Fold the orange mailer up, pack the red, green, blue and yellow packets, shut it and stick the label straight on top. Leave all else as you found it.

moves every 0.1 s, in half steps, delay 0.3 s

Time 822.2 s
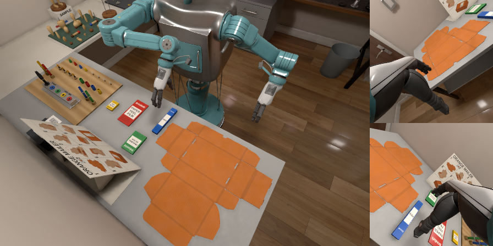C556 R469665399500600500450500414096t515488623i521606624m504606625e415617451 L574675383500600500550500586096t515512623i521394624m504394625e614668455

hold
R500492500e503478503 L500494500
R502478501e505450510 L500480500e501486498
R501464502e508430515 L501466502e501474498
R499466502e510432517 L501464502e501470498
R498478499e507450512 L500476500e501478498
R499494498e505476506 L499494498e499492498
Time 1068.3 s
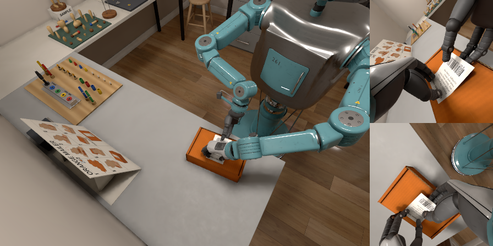C556 R533684355459548422522588542027t515527624i521569625m504569626e517636442 L522690336499600500589501455033t517476624i521428626m504428625e612626329

R503502511m500499501
R499502502 Lt497503500
R499502498 Lt497504500m500498500
L505524497501500498500t496505500
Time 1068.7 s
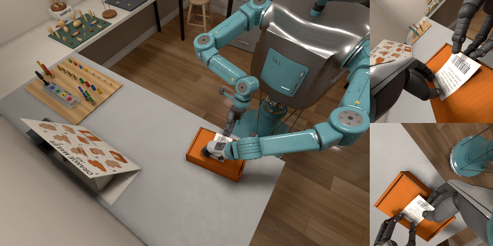C556 R536683360459548422522588543024t515527624i521566625m504567625e515636444 L522690336499600500589501455032t516474624i521428626m504428626e612626329

Lt496505501
L505522497t496506501
R497502497 Lt496507501
hold
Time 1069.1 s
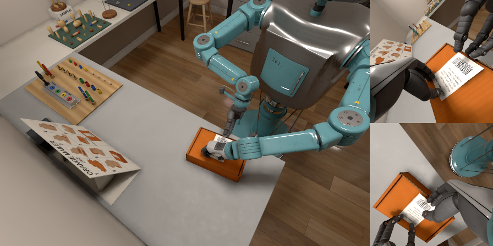C556 R536684361459548422522588543024t515527624i521566626m504566625e515636444 L522690336499600500589501455032t516475624i521428625m504427625e612626329

Lt496508502m500499501
R499502498 Lt496509502
hold
Lt496510501
R492494506 L506516495
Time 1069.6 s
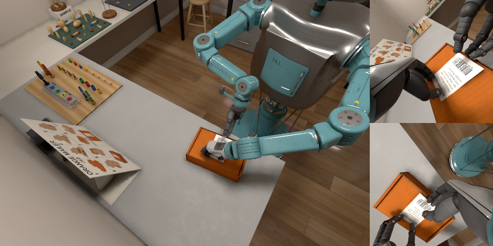C556 R536684360459548422522588543024t515527624i521566626m504566625e515636444 L522690336499600500589501455032t515475624i521428625m504427626e611626329

R484480518498500499500 L506504495t496510500
R471460535498500501500 L507492496t496510500m501500500
R459440555495500503500 L506476500t498507500m500501500
R457434562495502503500 L507472512t502498500
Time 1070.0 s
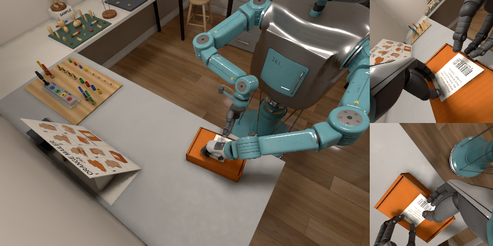C556 R534682362460548422522588542024t515527624i521566626m504566625e514635446 L522690336500600500589500455037t513480625i521428625m504426626e612626329

R460442559494506498500 L513484527t503494500e514476489
R472460546494514492500 L516504530m500501499
R484480533493524488500 L512518524t502495499
R493494525494530484500 L508526515
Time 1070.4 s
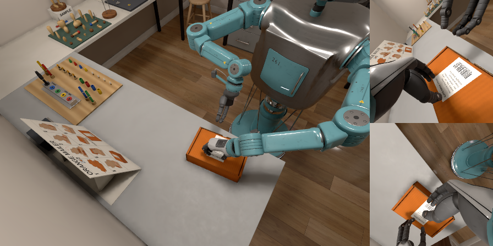C556 R526669374458545421523589539024t515527624i521566626m504566625e507629460 L524686338500600500589500455040t513483625i521428625m504427626e614622327

R496500520493532481500 L505528506t501499500
R498500520493532481500 L502520501
R498500520493532481500 L500506500
R496500520493532481500 L500496500t500498500i500501500
